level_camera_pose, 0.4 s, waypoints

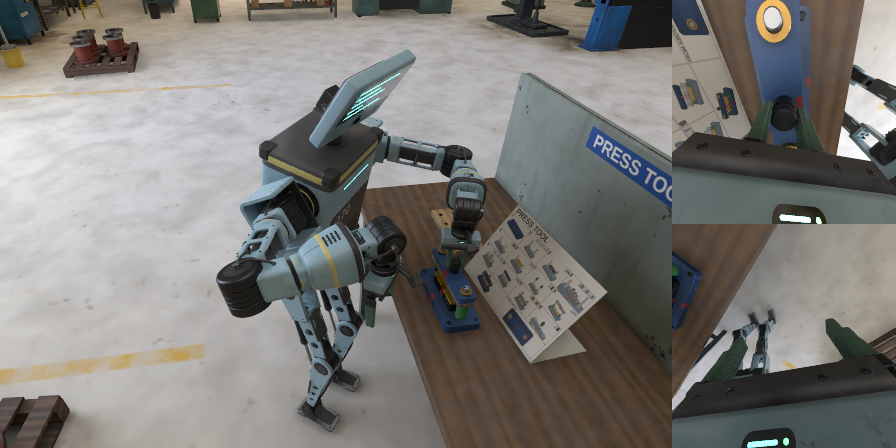R 105 773 711, 0 100 0, -46 1 -89, 110. L 377 919 1018, 0 100 -1, -98 0 17, 32. Base. Camera 1087, 0 60 80, 100 0 0
R526693428500600500454501411110 L594730505500600499402500517032 B500500500

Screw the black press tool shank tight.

L594730505500600500446500584026
